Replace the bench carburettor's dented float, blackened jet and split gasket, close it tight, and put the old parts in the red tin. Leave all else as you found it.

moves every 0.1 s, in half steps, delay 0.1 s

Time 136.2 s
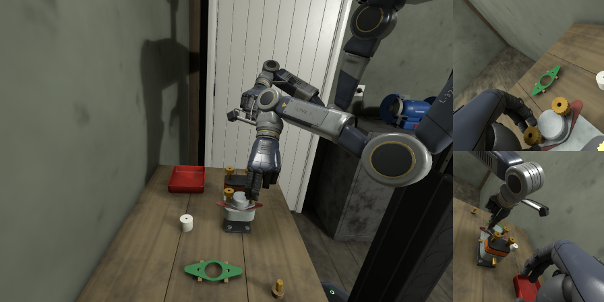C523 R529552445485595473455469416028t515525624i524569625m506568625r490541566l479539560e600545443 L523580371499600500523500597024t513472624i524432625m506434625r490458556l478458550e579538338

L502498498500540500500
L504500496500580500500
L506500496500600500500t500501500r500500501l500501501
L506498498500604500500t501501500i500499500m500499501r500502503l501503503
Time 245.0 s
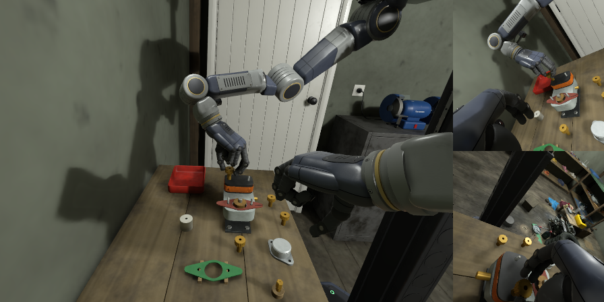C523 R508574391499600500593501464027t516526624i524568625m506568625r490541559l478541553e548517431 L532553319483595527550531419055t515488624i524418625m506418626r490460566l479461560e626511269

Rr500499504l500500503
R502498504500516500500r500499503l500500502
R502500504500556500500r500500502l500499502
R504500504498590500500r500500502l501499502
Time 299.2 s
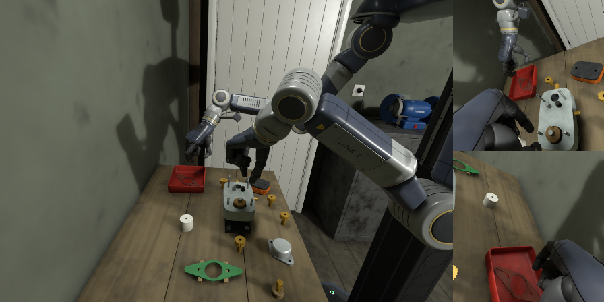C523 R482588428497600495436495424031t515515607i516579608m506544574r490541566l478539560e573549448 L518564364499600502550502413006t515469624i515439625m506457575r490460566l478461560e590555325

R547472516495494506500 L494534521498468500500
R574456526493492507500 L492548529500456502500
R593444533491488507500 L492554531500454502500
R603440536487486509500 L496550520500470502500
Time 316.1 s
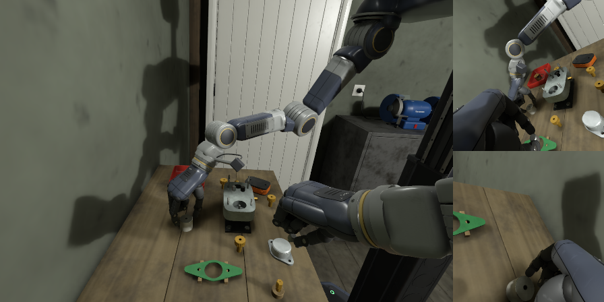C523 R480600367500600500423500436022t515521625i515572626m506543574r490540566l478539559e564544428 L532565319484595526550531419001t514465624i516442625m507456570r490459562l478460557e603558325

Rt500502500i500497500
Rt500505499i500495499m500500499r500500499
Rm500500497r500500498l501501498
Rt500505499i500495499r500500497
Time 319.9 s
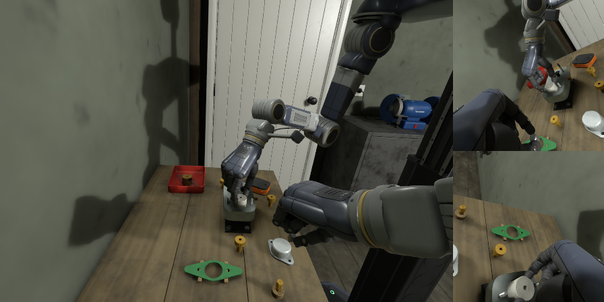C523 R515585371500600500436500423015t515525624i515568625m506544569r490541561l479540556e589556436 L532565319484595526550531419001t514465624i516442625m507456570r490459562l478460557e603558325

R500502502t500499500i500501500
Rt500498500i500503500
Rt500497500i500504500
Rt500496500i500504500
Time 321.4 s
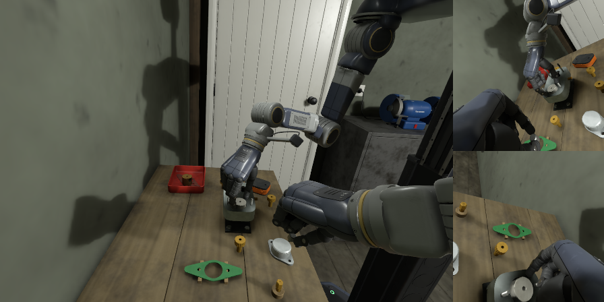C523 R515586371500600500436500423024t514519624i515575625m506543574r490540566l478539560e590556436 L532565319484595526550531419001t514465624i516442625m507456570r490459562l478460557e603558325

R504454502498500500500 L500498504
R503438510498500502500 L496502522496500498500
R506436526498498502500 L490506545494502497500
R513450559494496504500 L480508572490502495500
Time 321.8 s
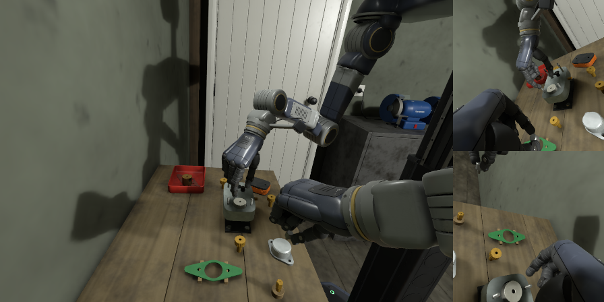C523 R516576372499600499436499423024t514519624i515575625m506543574r490540566l478539560e588556436 L531565322485596525550529419001t514465624i516442625m507456570r490459562l478460557e604558326

R517470591493492507500 L471510591487502493500
R523480609491492507500 L470514605485502491500
R524480616489490507500 L469516609483500491500
R524480618489490507500 L467516609483500491500t501497499
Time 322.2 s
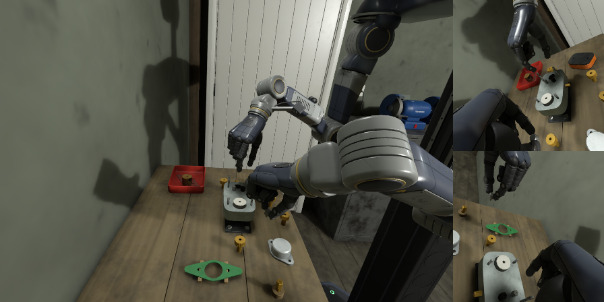C523 R519569391494600493440491420024t514519624i515575625m506543574r490540566l478539560e597557438 L525569342492599515551517415001t514465624i516442625m507456570r490459562l478460557e605558327

R524480618491490507500 L465516607485502493500
R524480616491490507500 L466514601487502493500
R524480616489490507500 L471514591487500493500
R524482618489490507500 L481522566490500497500
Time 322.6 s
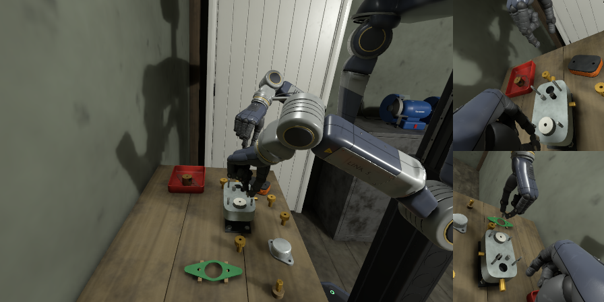C523 R524565417489598484447480417025t514519624i515575625m506543574r490540566l478539560e605558438 L517572364498600504550504414001t515465624i516442625m507456570r490459562l478460557e597557326

R524482616489490507500 L489532539494500498500
R520486601490492505500 L497532514
R516496579492494503500 L500528502
R510512547 L502518498
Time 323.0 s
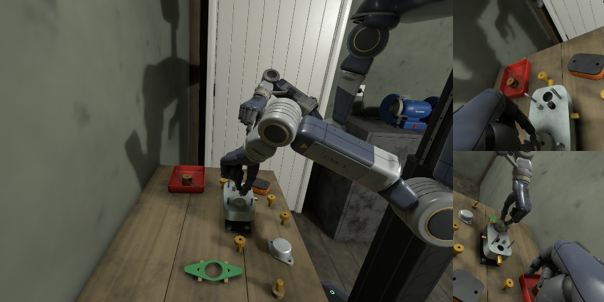C523 R528561440485596475454471416025t514519624i515575625m506543574r490540566l478539560e600558441 L515579372500600499550499414001t515465624i516442625m507456570r490459562l478460557e593556327

R506524522498498500500
R502518506
hold
hold
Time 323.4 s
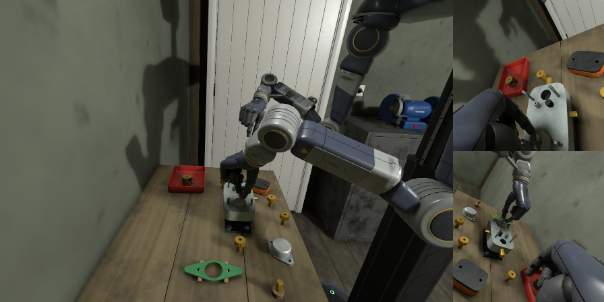C523 R528565445485595473455469416025t514519624i515575625m506543574r490540566l478539560e599557442 L515580371500600500550500414001t515465624i516442625m507456570r490459562l478460557e594556327

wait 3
R502500498 L502498496
hold
hold
L502500500
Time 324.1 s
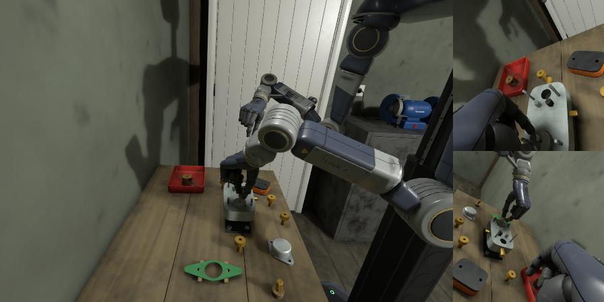C523 R528565445485595473455469416025t514519624i515575625m506543574r490540566l478539560e599557442 L515580371500600500550500414001t515465624i516442625m507456570r490459562l478460557e594556327

R502498498
L502500500502502500500
L502504498506502502500
L502510496508500505500
L504514496
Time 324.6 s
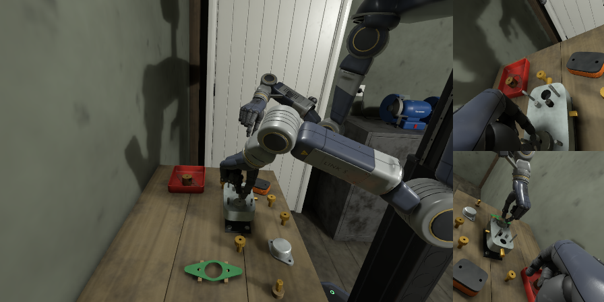C523 R528565444485595473455469416025t514519624i515575625m506543574r490540566l478539560e599557442 L515581371499600502550502413001t515465624i516442625m507456570r490459562l478460557e595556327

L502512498502500502500
hold
L502502500
hold
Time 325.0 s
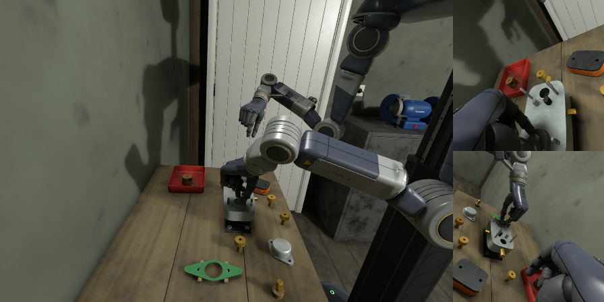C523 R528565444485595473455469416025t514519624i515575625m506543574r490540566l478539560e599557442 L515583371498600504550505413001t515465624i516442625m507456570r490459562l478460557e597557327

hold
Lt500498500
Lt500499500i500501500
L502498498t500501500i500499500
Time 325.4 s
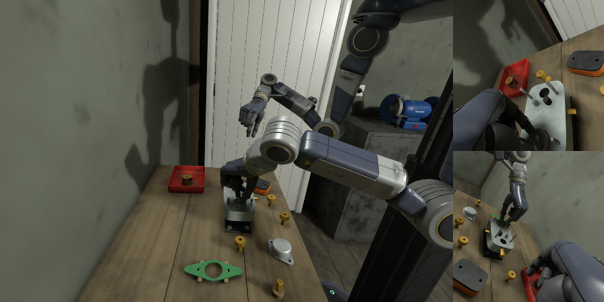C523 R528565444485595473455469416025t514519624i515575625m506543574r490540566l478539560e599557442 L515583371498600504550505413002t515466624i516442625m507456570r490459562l478460557e597557327

Lt500502500i500498500
Lt500503500i499496500
Lt500504500i499495500
Lt500503500m500500502r500500502l500500501
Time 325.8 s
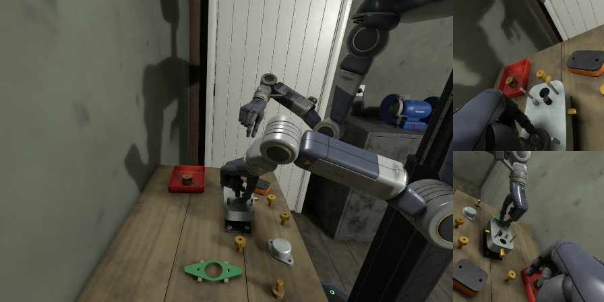C523 R528565444485595473455469416025t514519624i515575625m506543574r490540566l478539560e599557442 L515583371498600504550505413005t515468624i515439625m507456570r490459562l478460557e597557327

hold
Lm500500502l501501502
Lm500500502r500500502l500500501
Ll500500501
Ll500500501
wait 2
R498502478504492500500t500505500i500494500 L502474500
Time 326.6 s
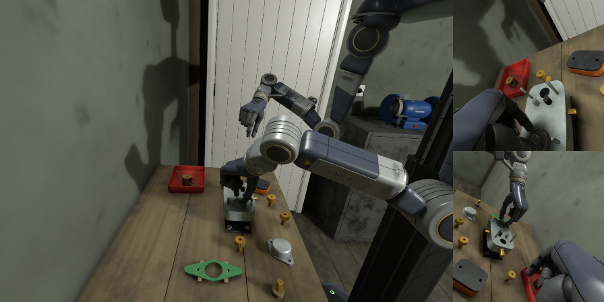C523 R528565444485595473455469416025t514519624i515575625m506543574r490540566l478539560e599557442 L515583371498600504550505413009t515470624i515436626m507456573r490459566l478461559e597557327

R494506452508482497500 L504452496
R488510423512472495500t500505500i500494500 L510450475504500502500
R482514401514464495500t500505500i500494500e481496512 L516460451506498503500
R481516387516460495500 L528466421510498505500
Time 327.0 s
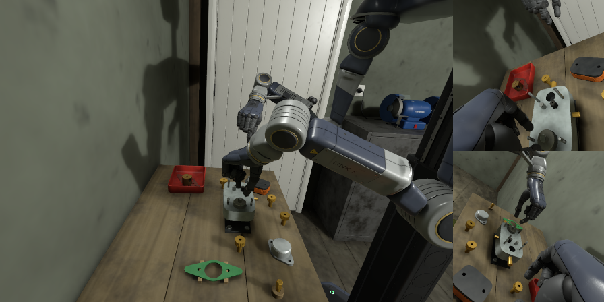C523 R526567432492597477468476408017t515524624i515569626m506543574r490540566l478539560e597557442 L516575368497600506550507414009t515470624i515436626m507456574r490459566l478461559e596557327

R480516383518458497500t501500500i500498500 L536468401513498507500
R480516381518456499500t501505499i501495499m500500499r500501499l501500498 L539468388513498507500
R480516381516456501500t500502500i500499500m500500501r500500501l501500500 L539468384513500507500
R483516387516458503500t500504499i500495499m500500499r499500500l501500499 L539468384515500509500
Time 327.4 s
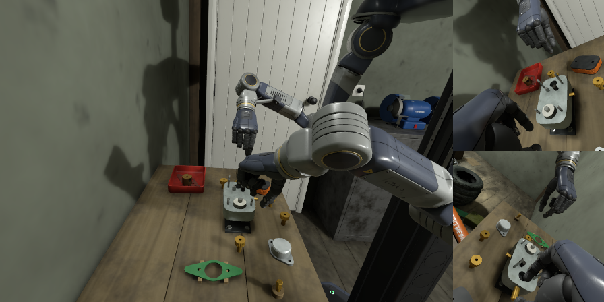C523 R522571407500599490500490401010t515528624i516564625m506543574r490540565l479539559e588555444 L523567346491598515551518416009t515470624i515436626m507456574r490459566l478461559e603558327

R484516401514464503500t499500500i499502500m500500501r500500501l500500501 L539470388515498507500
R488522427510474503500 L534478403510498505500
R494530454504482504500t500499501 L528488421508500505500
R498532480i500501500 L518506450
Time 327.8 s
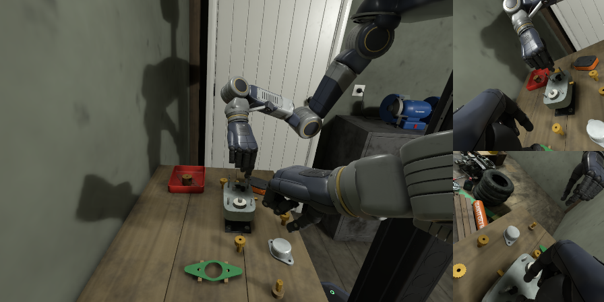C523 R519576388500600500524500403009t515529624i515564625m507543574r490540566l479539560e575550441 L530562324485596524550529419009t515470624i515436626m507456574r490459566l478461559e603558326

R502530496 L510520477502500500500
R502518504500500500500 L505518494
L502506502500500500500
hold
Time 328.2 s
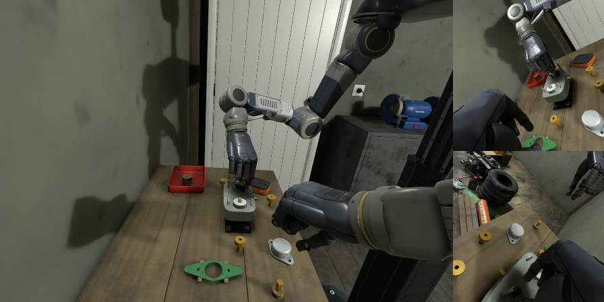C523 R518581387500600500526500403010t515529625i515565625m507543575r490540566l479539560e575551440 L532565319484595526550531419009t515470624i515436626m507456574r490459566l478461559e603558325

hold
hold
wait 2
R502500504
hold
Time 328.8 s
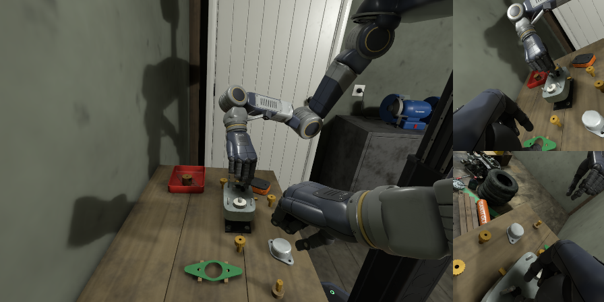C523 R518581387500600500526500403010t515529625i515565625m507543575r490540566l479539560e575550441 L532565319484595526550531419009t515470624i515436626m507456574r490459566l478461559e603558325

hold
R502498500
hold
R502504500
R502514502
R504522502
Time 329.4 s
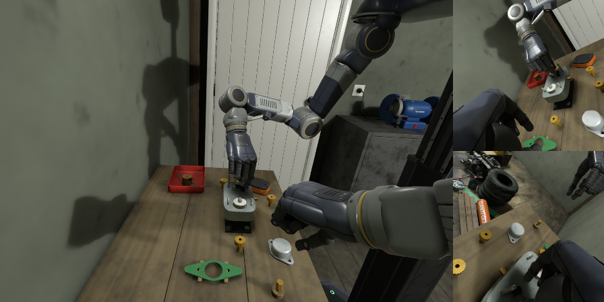C523 R518582387500600500526500403010t515529625i515565625m507543575r490540566l479539560e575551441 L532565319484595526550531419009t515470624i515436626m507456574r490459566l478461559e603558325

R502522502
R502516502
hold
hold
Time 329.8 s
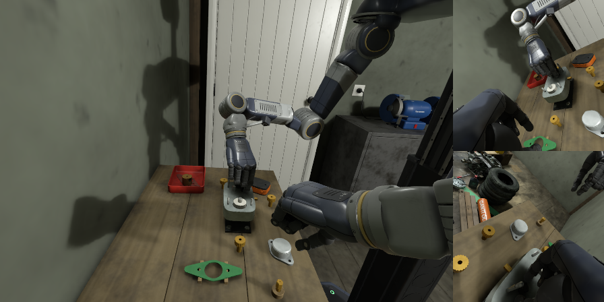C523 R518586387500600500526500403010t515529625i515565625m507543575r490540566l479539560e576551441 L532565319484595526550531419009t515470624i515436626m507456574r490459566l478461559e603558325

Rt500505499i500497500
Rt500506500i500496501
Ri500496500
Rt500504500i501495500
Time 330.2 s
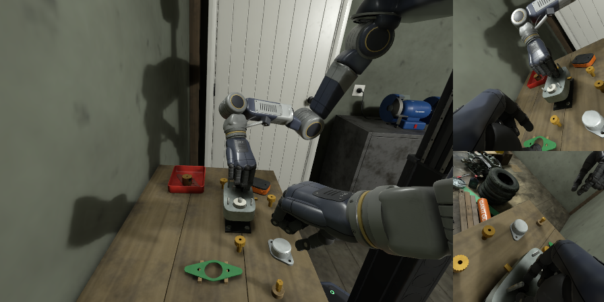C523 R518586387500600500526500403004t515533624i515562626m507543575r490540566l479539560e576551441 L532565319484595526550531419009t515470624i515436626m507456574r490459566l478461559e603558325

Rt500505500i501494500
Rt500503500
Rt500504498i500496498m500500499r500500499l500500499
Rt501508497i501493497m500500497r500500497l500500497
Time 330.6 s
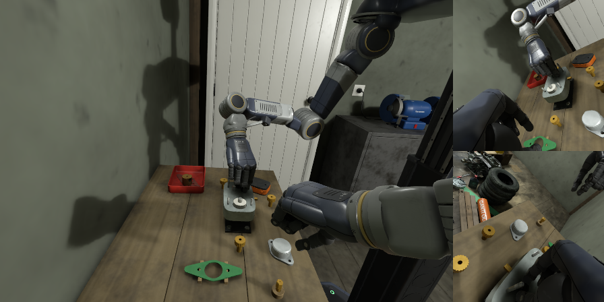C523 R519586387500600500526500403001t515535625i516559627m507543575r490540566l479539560e576551441 L532565319484595526550531419009t515470624i515436626m507456574r490459566l478461559e603558325

Rl501500497
Rt500509498i501492498m500500497r500500497
Rm500500497r500500497l501501498
Rm500500497l500500498
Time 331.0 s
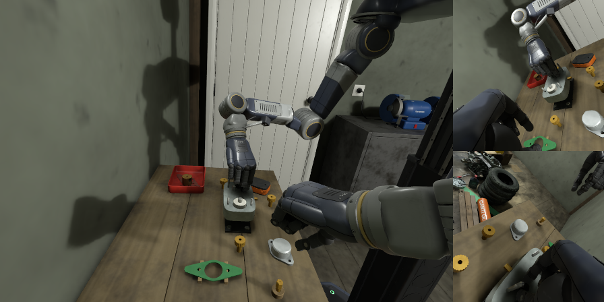C523 R518586387500600500526500403000t515536624i516559626m507544571r491540563l479539557e576551441 L532565319484595526550531419009t515470624i515436626m507456574r490459566l478461559e603558325

Rt501508498m500500497r499500497l500500498
R502496500m500500497r499500497l500500498
R502482500
R502464500m500500497r500501498l500501498
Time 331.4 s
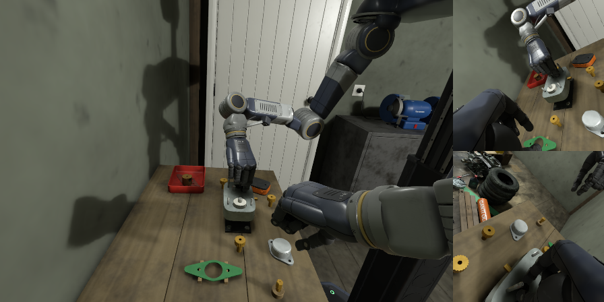C523 R518586387500600500526500403000t515536625i516559626m507544568r490540559l479540554e576551441 L532565319484595526550531419009t515470624i515436626m507456574r490459566l478461559e603558325

R502444502
R500430502500502500500
R493428509500506500500
R484440519500512500500m500501499r500502499l500501499
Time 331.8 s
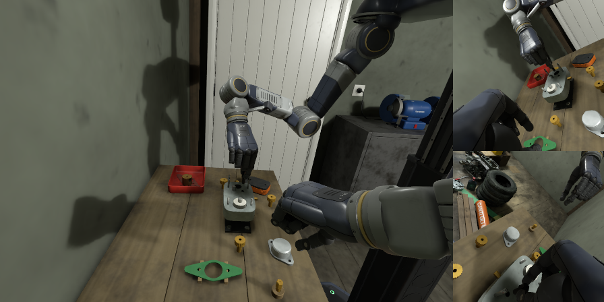C523 R518573387500600500525500403000t515536625i516559626m507544565r490541558l478541553e573550441 L532565319484595526550531419009t515470624i515436626m507456574r490459566l478461559e603558325

R465470539500524500500
R450500556500534500500
R435520569500544500500
R428528576500548500500
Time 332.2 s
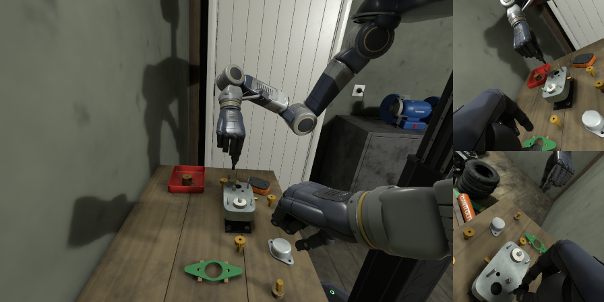C523 R509569397500600500505500400000t515536625i516559626m507545564r490543557l478541552e570548442 L532565319484595526550531419009t515470624i515436626m507456574r490459566l478461559e603558325

R426532578500550500500
R424534578500552502500
R424534578500550502500
R426532576500550502500
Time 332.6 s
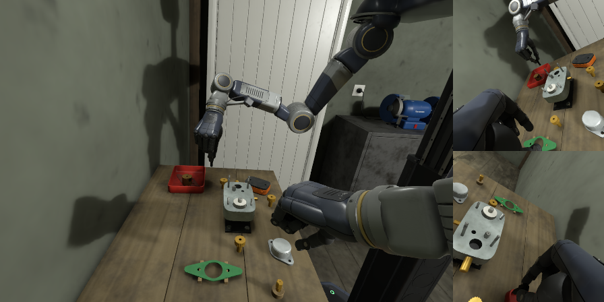C523 R492576414500600500467500406000t515536625i516559626m507545564r490543557l478541552e570547446 L532565319484595526550531419009t515470624i515436626m507456574r490459566l478461559e603558325

R428530574500550502500
R432530572500546502500
R444530557502536502500
R461530539502526502500
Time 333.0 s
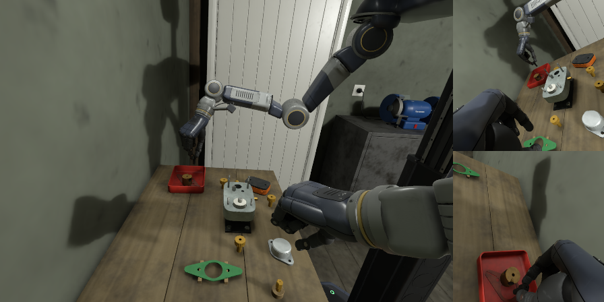C523 R476583430501600499436500423000t515536625i516559626m507545564r490543557l478541552e566544448 L532565319484595526550531419009t515470624i515436626m507456574r490459566l478461559e603558325

R482532520500514502500
R495530506500506502500
R502520500
hold
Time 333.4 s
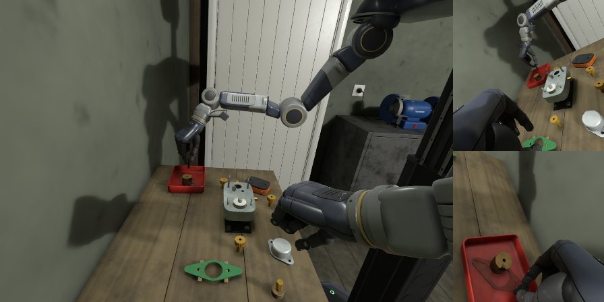C523 R472590433500600500429500430000t515536625i516559626m507545564r490543557l478541552e565543448 L532565319484595526550531419009t515470624i515436626m507456574r490459566l478461559e603558325

hold
hold
hold
R502512500
R502526500
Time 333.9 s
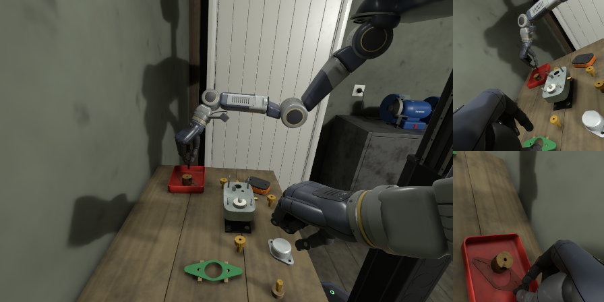C523 R472591433500600500429500429000t515536625i516559626m507545564r490543557l478541552e565544448 L532565319484595526550531419009t515470624i515436626m507456574r490459566l478461559e603558325

R502530500
R502526500t500505498i501493498
Rt500502499i500498499
R502502500t500499500i500501500
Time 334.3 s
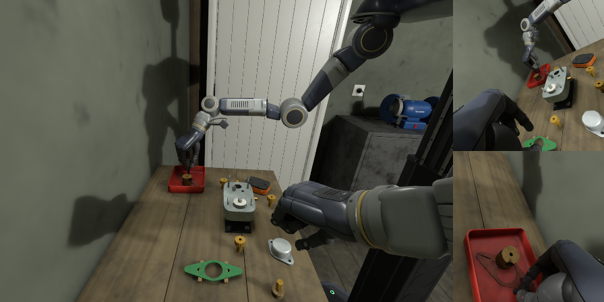C523 R472597433500600500429500429001t515536625i516559626m507545564r490543557l478541552e565544448 L532565319484595526550531419009t515470624i515436626m507456574r490459566l478461559e603558325

Rt500498500i500502500
Rt500497500i499503500
Rt500496500i499504500
Rt500494500i499505500m500500502r500500503l500500502
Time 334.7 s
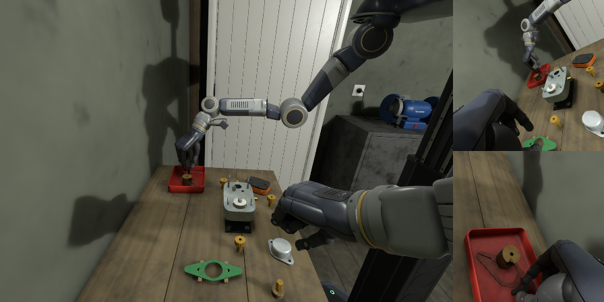C523 R472597433500600500429500429004t515533625i515561626m507545564r490543557l478541552e565544448 L532565319484595526550531419009t515470624i515436626m507456574r490459566l478461559e603558325

Rt500496500m500497505r500500504l500500503
Rm500498505r500500504l500499504
Ri500500499m500500503r500498505
Rm499500502l501497504
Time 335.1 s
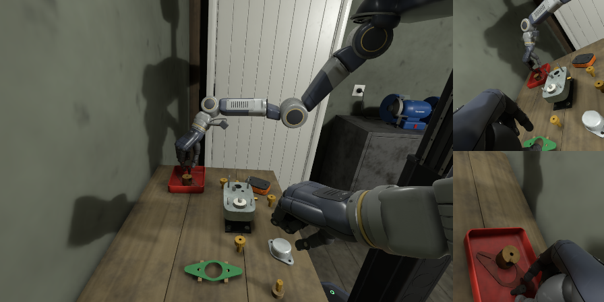C523 R472597433500600500429500429010t515529625i515566626m507543569r490542561l478541555e565544448 L532565319484595526550531419009t515470624i515436626m507456574r490459566l478461559e603558325

Rm499500502r500498503l501498503
Rr500500502l501499503
Rm500500502r500500502
Rm500500502
R502494500m500500502 L502502502500498500500t500501500i500499500
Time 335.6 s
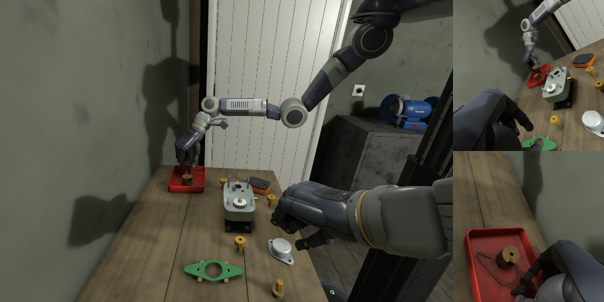C523 R472597433500600500429500429010t515529625i515565625m506543572r490541566l479539559e565544448 L532565319484595526550531419009t515470624i515436626m507456574r490459566l478461559e603558325

R502476500m500501502 L502518506494488497500
R506456502 L503540510487476491500
R522448504498498502500 L501568516481462484500
R543450509494494504500 L502588520478452480500
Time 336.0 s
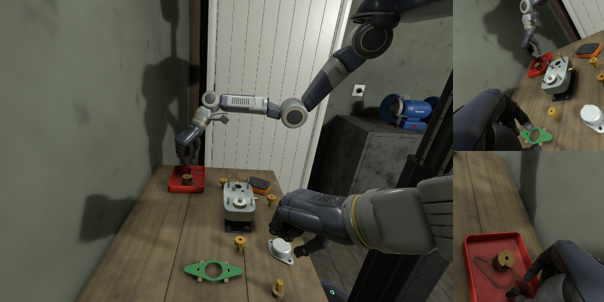C523 R473591433499600500429500429010t515529625i515565625m506543574r490540566l479539559e565544448 L532572320486597518562523425011t514471624i515435626m507456574r490459566l478461559e607558328

R569450514493490507500 L503588518478450478500
R590450519491486509500 L503578516480456480500
R602450522487484509500 L501560510487472487500
R604450522487484509500 L500540502496488496500
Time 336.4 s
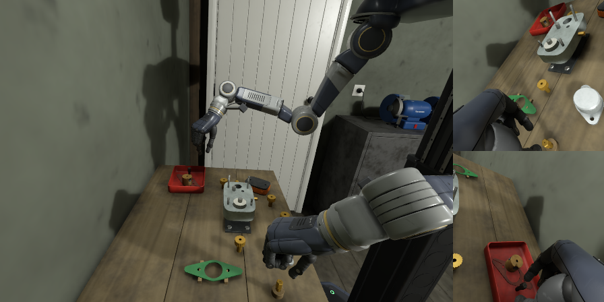C523 R488580437493600494436491424010t515529625i515565625m506543574r490540566l479539559e576550448 L533590324499600501585501448011t514471624i515435626m507456574r490459566l478461559e621557335

R606450521487484509500 L500520500
R606450521487484507500
R604450522487484507500 L502500500
R600454520487484507500
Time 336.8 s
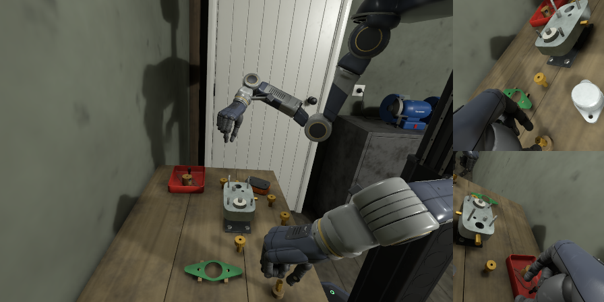C523 R511569441487598483446479419010t515529625i515565625m506543574r490540566l479539559e590555446 L532594324500600500587500450011t514471624i515435626m507456574r490459566l478461559e623557336

R584464517488486505500
R565478513490490503500
R541502509492494503500
R520520504496496500500
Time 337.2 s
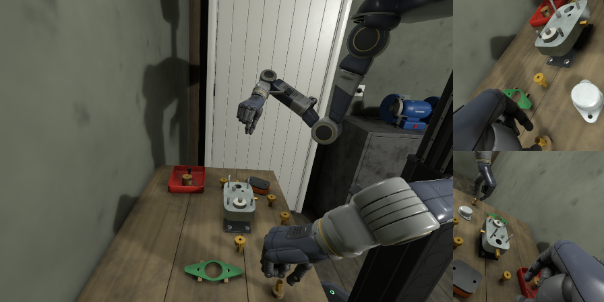C523 R527562444485595474454470416010t515529625i515565625m506543574r490540566l479539559e597557443 L532594324500600500587500450011t514471624i515435626m507456574r490459566l478461559e623557336

R506516502
hold
hold
hold
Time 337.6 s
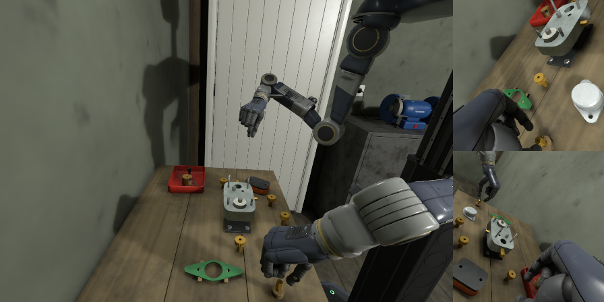C523 R528565445485595473455469416010t515529625i515565625m506543574r490540566l479539559e599557442 L532594324500600500587500450011t514471624i515435626m507456574r490459566l478461559e623557336

hold
hold
hold
R502500498 L502500498
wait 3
L504510500500502500500
L504520500500504500500
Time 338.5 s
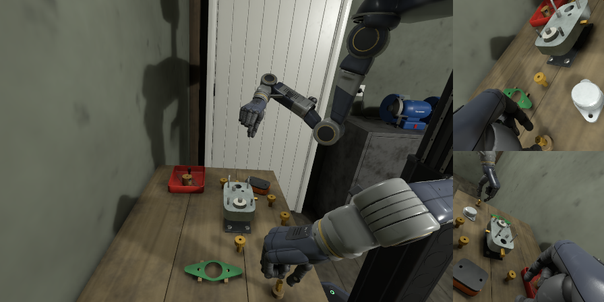C523 R528565444485595473455469416010t515529625i515565625m506543574r490540566l479539559e599557442 L532594323500600500587500450011t514471624i515435626m507456574r490459566l478461559e623557336

L502522500
L502518500
L502512500
hold
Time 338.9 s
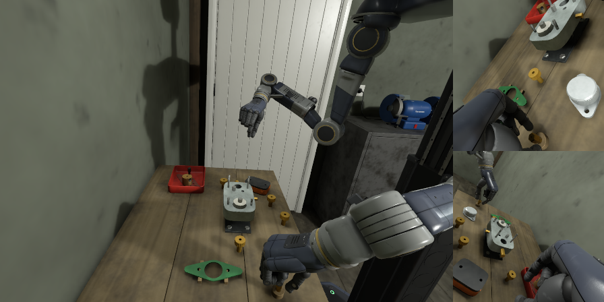C523 R528565444485595473455469416010t515529625i515565625m506543574r490540566l479539559e599557442 L533599323500600500586500449011t514471624i515435626m507456574r490459566l478461559e623557336

hold
Lt500495500i500505500
Lt501495500
Lt501495500i501506500
Lt500495500i501506500
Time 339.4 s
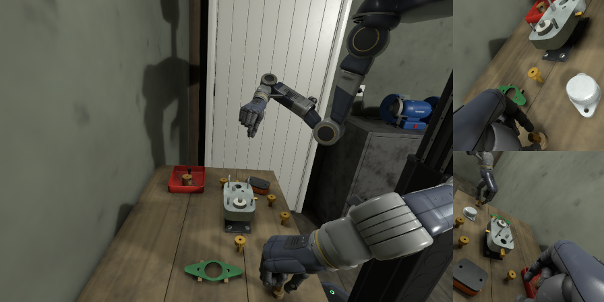C523 R528565444485595473455469416010t515529625i515565625m506543574r490540566l479539559e599557442 L533599323500600500586500449006t515468624i515438626m507456574r490459566l478461559e623557336

Li501506500
Lt500497499i500504499
Lt501493498i501507497m500500498r500500497l501500498
Lt501493497m500500497
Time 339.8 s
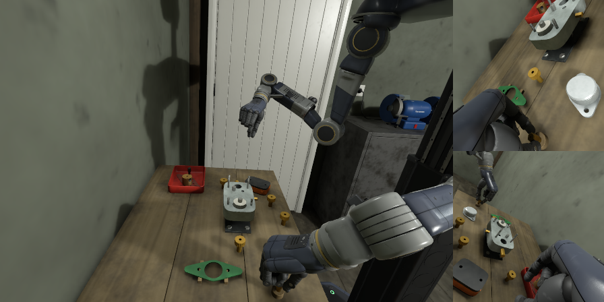C523 R528565444485595473455469416010t515529625i515565625m506543574r490540566l479539559e599557442 L533599323500600500586500449003t515466625i516441626m507456574r490459566l478461559e623557336

Lt501490497i501509497m500500497l501500497
Lm500500497r500500497
Lm500500497l500500498
Lt501492498m500500497r500500497l500500498
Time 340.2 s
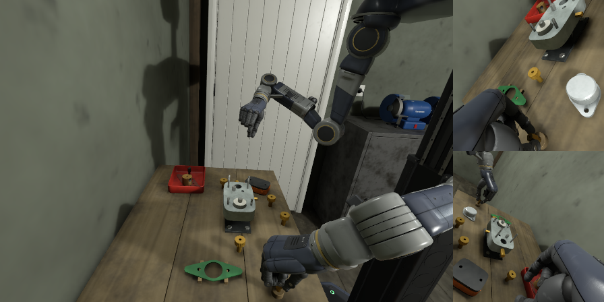C523 R528565444485595473455469416010t515529625i515565625m506543574r490540566l479539559e599557442 L533599323500600500586500449001t515465624i516442626m507456570r490459562l479461556e623557336

hold
L502496500m500500497r499499497l500499498
L502480500
L502464500
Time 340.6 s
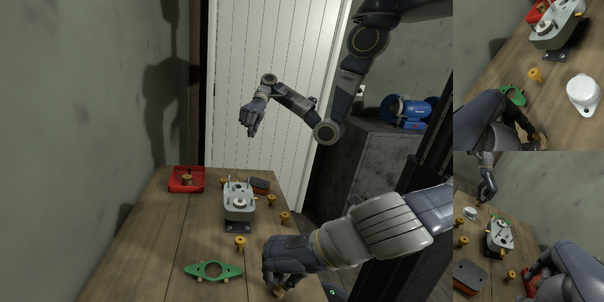C523 R528565444485595473455469416010t515529625i515565625m506543574r490540566l479539559e599557442 L533598323500600500586500449001t515465624i516442626m507456567r490459559l479460554e623557336

L499454510500502500500m500499498r500499499l500499499
L496452528500506500500
L490456555500510500500
R502498500 L484462580500516500500
